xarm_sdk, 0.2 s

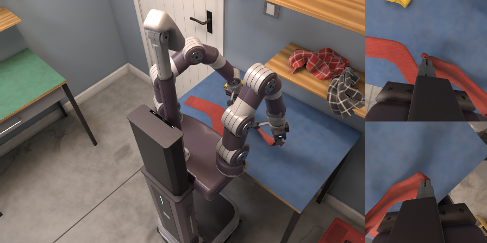R 323 -250 908, 14 -13 -98, -66 -75 0, 2. L 409 51 903, 27 4 -96, 19 -98 1, 3. Base. Camera -498 -601 2066, 41 51 -76, 70 -70 -9
right.set_servo_cartesian([323.4, -250.1, 908.2, 179.8, -10.9, -41.5])
right.set_gripper_position(20)
left.set_servo_cartesian([409.2, 50.5, 903.2, 179.1, -15.8, 11.4])
left.set_gripper_position(26)
base.move(0.0, 0.0, 0.0)

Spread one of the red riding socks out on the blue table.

right.set_servo_cartesian([321.4, -210.1, 910.5, 180.0, -9.4, -41.5])
right.set_gripper_position(2)
left.set_servo_cartesian([408.1, 90.6, 907.0, 179.6, -14.4, 11.3])
left.set_gripper_position(13)
base.move(-0.1, 0.0, 0.0)
